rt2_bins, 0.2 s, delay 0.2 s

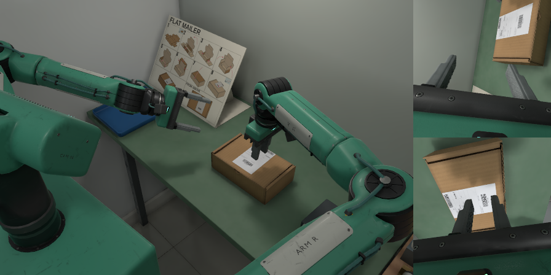R 633 -23 136, 2 12 -99, -99 10 -1, 29. L 596 161 199, 70 -58 -42, -48 5 -88, 80. Base. Camera -17 -411 826, 57 51 -65, 65 -76 -3

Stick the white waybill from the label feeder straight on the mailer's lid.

0 120 98 139 122 128 128 189 128 128 128 128 128 128 69 128 128 128
